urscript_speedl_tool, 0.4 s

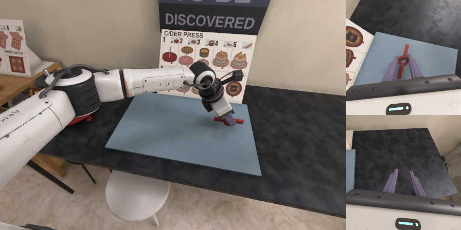R 543 296 201, 33 74 58, 87 0 -49, 34. L 220 433 395, 56 82 13, 21 1 -98, 31. Base. Head 12 46. Camera 495, 0 72 70, 100 0 0

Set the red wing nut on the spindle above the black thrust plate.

speedl(in_tool([0.000, 0.000, 0.000, 0.00, 0.00, 0.00]), a=5) # right
rq_move(187) # right
speedl(in_tool([-0.143, -0.095, -0.201, 0.49, 0.00, -0.71]), a=5) # left
rq_move(255) # left
set_base([0.000, 0.000, 0.000])
set_head([0.00, 0.00])
